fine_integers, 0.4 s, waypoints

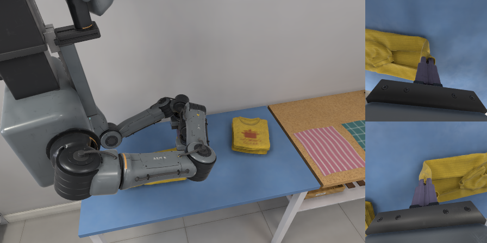R 430 17 934, -7 1 -100, -97 23 7, 4. L 464 167 934, -7 2 -100, 97 -23 -8, 4. Base. Camera 133 -695 1895, 27 68 -68, 91 -41 -4
42970,1689,93400,19251,-24263,-819,421,46396,16718,93411,-24121,-19136,705,357,0,0,0

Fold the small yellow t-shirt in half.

38014,2927,95708,19542,-24648,100,0,41518,17830,95643,-24556,-19473,-68,306,6,3,0
